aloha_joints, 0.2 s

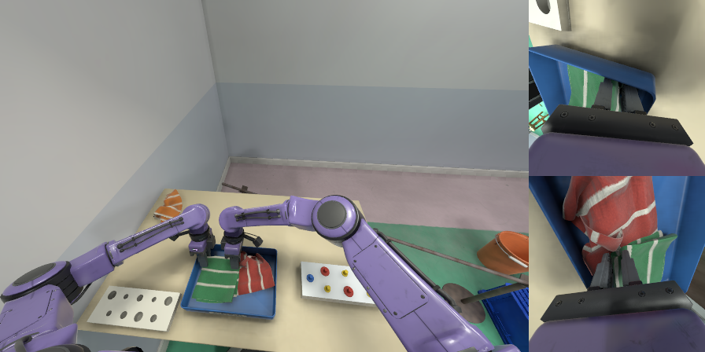R joints 89 -17 52 63 -30 -74 -4, 379 126 834, -32 1 -95, -95 3 32, 20. L joints 43 55 112 105 -67 -113 -9, 381 244 834, -33 -2 -94, 94 -3 -33, 20. Torso joints 816. Base. Head 3 44. Camera 132 5 1536, 72 4 -70, 5 -100 0
[0.758, 0.967, 1.962, 1.830, -1.167, -1.967, -0.154, 0.22, 1.557, -0.290, 0.903, 1.098, -0.523, -1.286, -0.075, 0.22, 0.816, 0.000, 0.000, 0.000, 0.053, 0.769]

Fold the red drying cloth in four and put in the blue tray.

[0.791, 0.965, 1.960, 1.825, -1.130, -1.996, -0.138, 0.22, 1.579, -0.282, 0.915, 1.098, -0.503, -1.310, -0.075, 0.22, 0.816, 0.000, 0.000, -0.001, 0.054, 0.769]
